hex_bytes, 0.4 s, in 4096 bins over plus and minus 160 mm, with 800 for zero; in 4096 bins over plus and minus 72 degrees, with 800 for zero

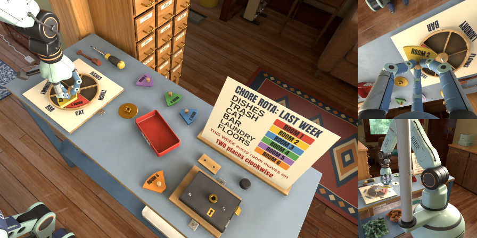R -315 622 507, -1 100 -2, -1 2 100, 8, tips 0 -11 146, 11 7 146, -11 6 146. Base. Camera 724, 7 83 56, 100 -8 0

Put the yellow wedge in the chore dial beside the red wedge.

9F6A2C94A813817496FFF800800800800800800800800800800800800
